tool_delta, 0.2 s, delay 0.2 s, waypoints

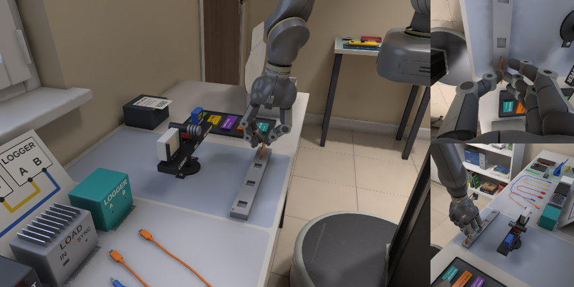R 131 404 731, -10 99 4, -94 -11 33, 0, tips 0 -11 176, 30 20 178, 0 10 177, -30 21 178. Base. Camera 477, 0 50 86, 100 1 0

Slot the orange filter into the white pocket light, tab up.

R501509429499501501501t500508497i500501500m500486494r500500500 B501500500
